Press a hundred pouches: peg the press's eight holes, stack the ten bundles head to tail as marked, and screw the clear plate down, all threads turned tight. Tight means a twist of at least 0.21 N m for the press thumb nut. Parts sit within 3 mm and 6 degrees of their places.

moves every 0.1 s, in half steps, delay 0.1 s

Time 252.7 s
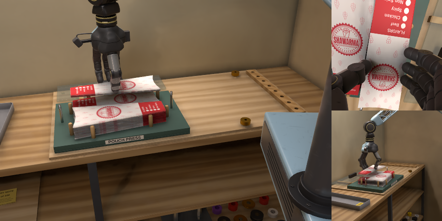C529 R460615501500600501466499594056t500460675i530539678m500539678r470539678e536484438

R502512498
R502526498500502500500
R502536496
R500536498
R502530500
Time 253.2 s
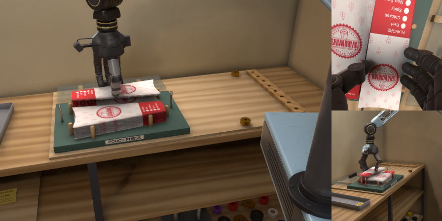C529 R460619500501600501467499594056t500460675i530539678m500539678r470539678e535486439

R502522500i500499500
R500510500t500499500i500501500m500501500r500501500
R500500500t500494500i500505500m500505500r500505500
R500494500t500491500i500508500m500508500r500508500
R500488502t500502500i500498500m500498500r500498500
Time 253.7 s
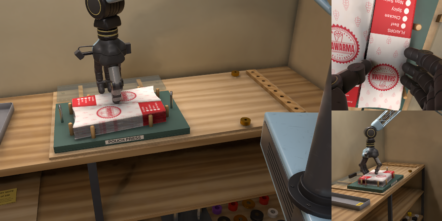C529 R460624500500600501467499594057t500459675i530540678m500540678r470540678e534488440

R499470508i500492500m500492500r500492500
R496454524t500510500i500488500m500488500r500488500
R489458559502504500500t500501500i500499500m500499500r500499500
R482478597506506502500t500505500i500499500m500499500r500499500
R476498626508508503500t500501500i500498500m500498500r500498500
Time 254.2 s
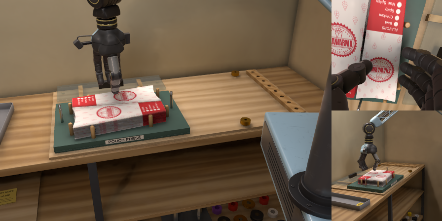C529 R459616505500600502468498595050t500462676i530535678m500535678r470535678e535487440

R475504634508510503500t500504500i500495500m500495500r500495500
R478516621508510503500t500504500
R482530597i500499500m500499500r500499500
R487540559506504500500t500501500i500499500m500499500r500499500
R494540530504502500500r500499500
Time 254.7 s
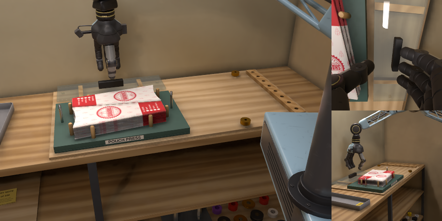C529 R454618535499600507475493597044t500465676i530532678m500532678r470532678e530509453

R497526508t500503500i500498500m500497500r500497500
Rt500501500i500500501m500499500r500499500
Rt500504500i500499500m500498500r500498500
Rt500499500m500501500r500501500
R500500500
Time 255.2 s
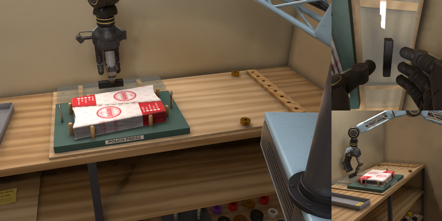C529 R453624539499600508476492597040t500467676i530532678m500531678r470531678e529515455

R500510502m500501500
R500528502
R498542502500500502500t500503500i500497500m500496500r500496500
R498542502t500503500i500499500m500499500r500498500
R500530500t500510498i500495499m500495499r500495499
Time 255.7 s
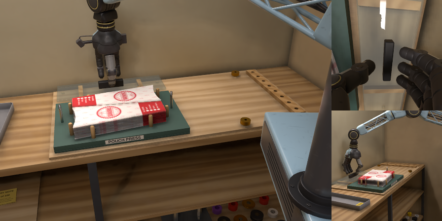C529 R453629539499600508476492597041t500466676i530531678m500531678r470531678e528517456

Rt500501500i500498500m500498500r500498500
Rt500503500i500498500m500498500r500497500
Rt500508498i500495499m500495499r500494499
Rt500516495i500491498m500491498r500491498
Rt500520493i500488497m500488497r500488497
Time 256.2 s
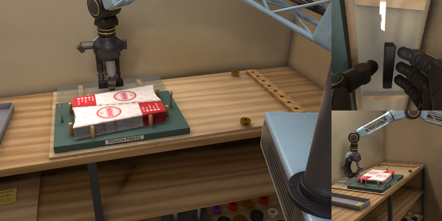C529 R452632539498600508476492597031t500472675i530527678m500527678r470526678e528519456

Rt500517493i500490497m500489497r500490497
Rt500493504i500503502m500503502r500503502
Rt500500501i500499500m500500501r500499500
Rt500509498i500495499m500495499r500495499
Rt500516494i500491497m500491497r500491497
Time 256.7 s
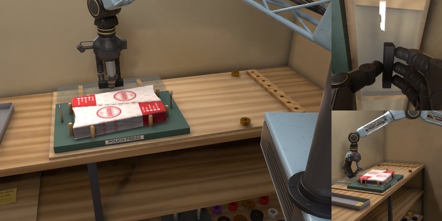C529 R452632539498600508476491597017t500481673i530522677m500522677r470521677e528519456

R502498500
R502484500t500516494i500490497m500490497r500489497
R502466500
R500442500
R500424496t500516493i500489497m500490497
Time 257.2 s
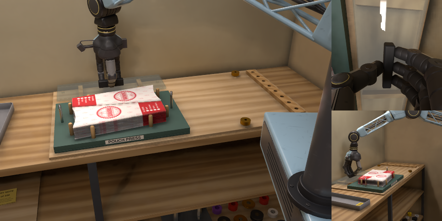C529 R453630539498600508476492597012t500484674i530520677m500520677r470519677e528518456

R503416484t500517492m500489497r500489496
R509416467
R517440439
R521468417
R524490402e520414453
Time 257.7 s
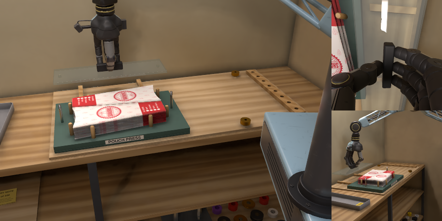C529 R454613533498600509476491597012t500483674i530519677m500519678r470519677e532503450

R524494400e520422453
R526494402
R526496402
R522496403
R524496408
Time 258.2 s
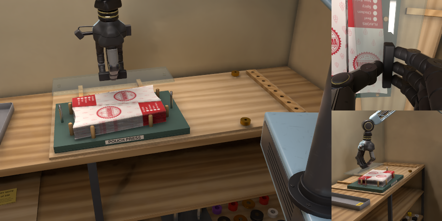C529 R460612509498600509476491597012t500483674i530519677m500519678r470519677e536483437

R521496419
R518500433
R512504453
R509508469
R505504484
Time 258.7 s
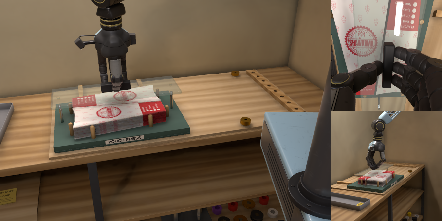C529 R465613490498600509476491597012t500483674i530519677m500519678r470519677e539473428

hold
hold
hold
hold
R502498500
R500502502
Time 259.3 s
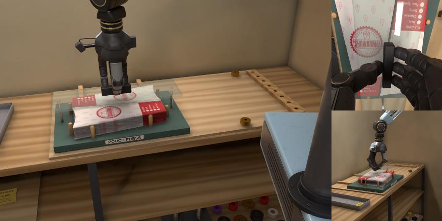C529 R465614488498600508476491597012t500483674i530519677m500519678r470519677e539473427

R500504502
R500506500
R502506500
R502508500
R500510500
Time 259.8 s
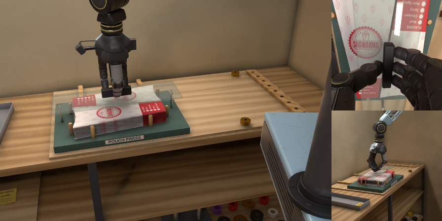C529 R465616489498600508476492597012t500483674i530519677m500519678r470519677e538474428

R500510498
R500508498
R502508500
R502508500
R502510500
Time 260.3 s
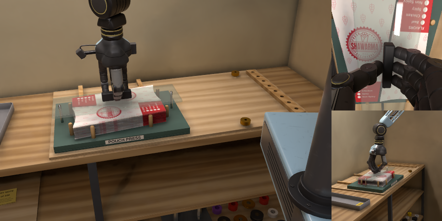C529 R465619489498600508476492597012t500483674i530519677m500519678r470519677e537475429

R500508498
R500506498
R500502500
hold
hold
R500496500
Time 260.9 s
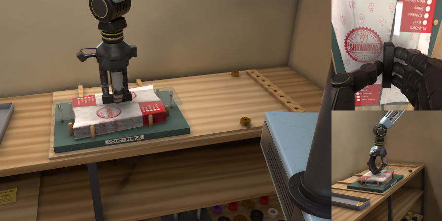C529 R465621489498600508476491597012t500483674i530519677m500519678r470519677e536476429

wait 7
R502500500t500512495i500492498m500493498r500493498
Rt500504498i500498499m500498499r500498499
Rt500499500i500501500m500501500r500501500
hold
Rt500499500i500501500m500501500r500501500
Rt500499500i500501500m500501500r500501500
Rt500497500i500503500m500503500r500503500
hold
Ri500501500m500502500r500501500
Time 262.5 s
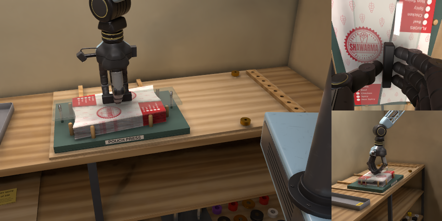C529 R465621489498600508476491597019t500480674i530523678m500522678r470522678e536476429

Rt500497501r500501500
R500496498t500495501i500501500m500502500r500502500
R500484498t500491501i500505500m500505500r500506500
R500472498t500488501i500509500m500509500r500509500
R502462500t500487501i500511500m500511500r500511500
R502464500t500487501i500512500m500512500r500512500
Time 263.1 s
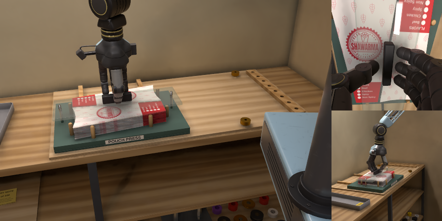C529 R465618488498600508476491597032t500472675i530527678m500527678r470527678e537475428

R500476500t500489500i500510500m500510500r500510500
Rm500506500
hold
R502500500t500498500
hold
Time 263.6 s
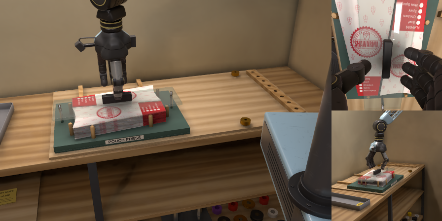C529 R465613488498600508476491597059t500458676i530540678m500540678r470540678e538473427

hold
Ri500501501m500501500r500501501
Rt500491503i500512502m500509502r500512502
Rt500475505i500543501m500526504r500543501
Rt500457502i500565491m500538502r500565490
Rt500457498i500562483m500537499r500567480
Rt500470496i500546478m500528496r500544479
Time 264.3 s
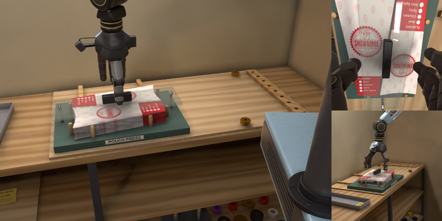C529 R465613489498600508476491597116t500430681i530590678m500569682r470589677e539473427

Ri500519488r500522486
Rt500494498i500512491r500510492
Ri500506495
R504498500t500501499m500499500
R522488498t500505500m500495500
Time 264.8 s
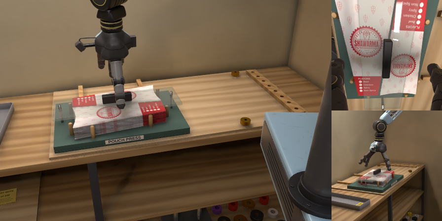C529 R465613488498600508476491597152t500408676i530624658m500590678r470624658e539473427

R544478498t500508500m500492500r500501499
R569480496t500510499m500490499
R583492495498500500500t500510499m500490499
R589500493t500509499m500490499
R589500493496500500500t500507500m500490500
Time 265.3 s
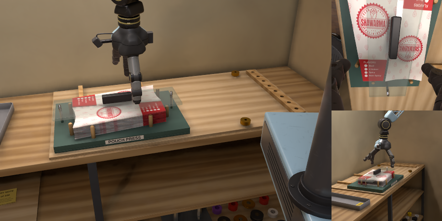C529 R479610488498600508476492597133t500420676i530625657m500576678r470625657e546466425

R589498493t500506500m500489500
R589500493496498498500t500506500m500489500
R589500493t500507499m500488500
R589500493t500508499m500488500
R589498493496500500500t500508499m500488500
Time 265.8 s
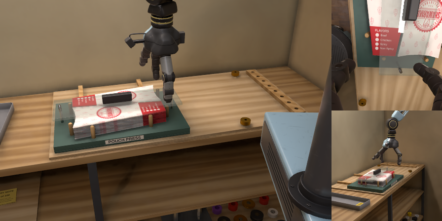C529 R501610486498600506475494597107t500430676i530625657m500560678r470625657e558459425

R591500493t500508500m500488500
R591502495496500498500t500509500m500488500
R591504495t500509500m500488500
R589506493496498498500t500510500m500488500
R589510493t500510500m500488500
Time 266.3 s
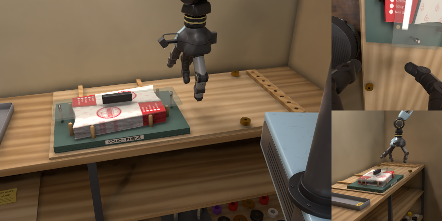C529 R524611484499600504474496597079t500441676i530625657m500543678r470625657e570453423

R587514495t500510500m500495500
R587520495498500498500t500510500m500495500
R585526495496500498500t500511500m500497500
R585530495t500512500
R583532495t500512500
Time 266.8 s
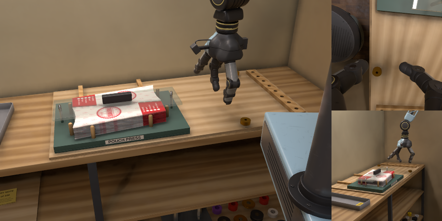C529 R545615482499600501473499596055t500455676i530625657m500533678r470625657e580451425

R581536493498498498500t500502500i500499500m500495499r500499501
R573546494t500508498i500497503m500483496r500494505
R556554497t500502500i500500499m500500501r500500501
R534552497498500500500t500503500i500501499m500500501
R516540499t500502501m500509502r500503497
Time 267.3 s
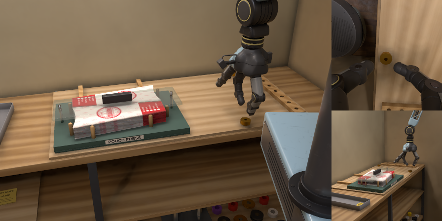C529 R563627481500600500472500596037t500464675i530623659m500525677r470622659e586454432

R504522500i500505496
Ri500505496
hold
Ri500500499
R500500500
